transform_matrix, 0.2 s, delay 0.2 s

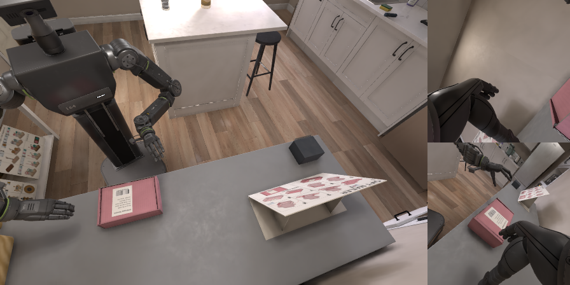R 445 -258 985, -3 -6 -100, 37 93 -7, 81, tips 13 -11 103, 18 89 104, 3 90 106, -11 90 102, -24 88 86. L 453 120 972, 88 3 -47, -47 18 -87, 81, tips 13 10 103, 18 -89 104, 4 -89 105, -10 -90 102, -23 -87 86. Base. Camera 867 42 1689, -40 37 -84, 60 80 7
right matrix: -0.930 0.367 -0.027 0.445 0.368 0.928 -0.061 -0.258 0.003 -0.067 -0.998 0.985; gripper: 0.081; thumb: 0.013 -0.011 0.103; index: 0.018 0.089 0.104; middle: 0.003 0.090 0.106; ring: -0.011 0.090 0.102; little: -0.024 0.088 0.086
left matrix: -0.065 -0.466 0.882 0.453 -0.982 0.185 0.025 0.120 -0.175 -0.865 -0.470 0.972; gripper: 0.081; thumb: 0.013 0.010 0.103; index: 0.018 -0.089 0.104; middle: 0.004 -0.089 0.105; ring: -0.010 -0.090 0.102; little: -0.023 -0.087 0.086
base: 0.000 0.000 0.000

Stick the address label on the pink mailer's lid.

done
